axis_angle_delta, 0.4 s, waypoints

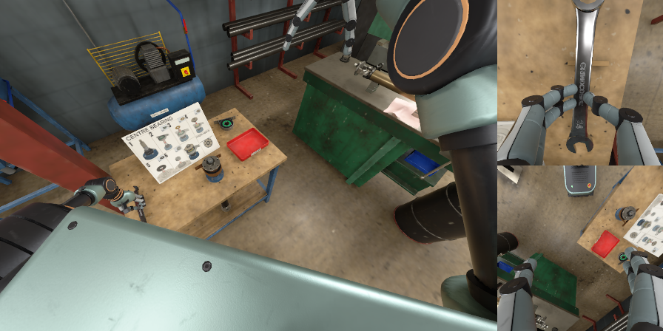R 622 -28 674, 0 0 -100, 0 100 0, 126, tips 0 -75 146, 12 74 147, -12 74 147. L 254 620 51, 3 -3 -100, -75 67 -4, 9, tips 0 13 143, 12 -12 145, -12 -13 145. Base. Camera 122 21 857, 53 13 -84, 24 -97 0

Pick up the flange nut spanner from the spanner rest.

right position: 0.0 -0.1 0.0; rotation: 0.77 -0.62 -0.15 0.1
left position: -0.4 0.9 -1.5; rotation: 0.20 -0.05 0.98 2.0; gripper: 0.0; thumb: 0.0 -2.2 -1.2; index: 0.0 2.0 -0.9; middle: 0.0 1.9 -0.9
base: 0.0 0.0 0.0
